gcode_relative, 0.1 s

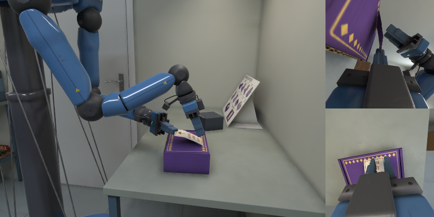R 597 -92 131, 37 -1 -93, -3 -100 0, 25. L 496 -55 117, 69 -72 -10, 14 0 99, 0. Base. Camera 527 -884 412, -9 97 -24, 100 9 0

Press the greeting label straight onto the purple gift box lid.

T1 G91 G1 X0.8 Y6.7 Z-12.4
T2 G91 G1 X-1.3 Y-0.3 Z-4.8
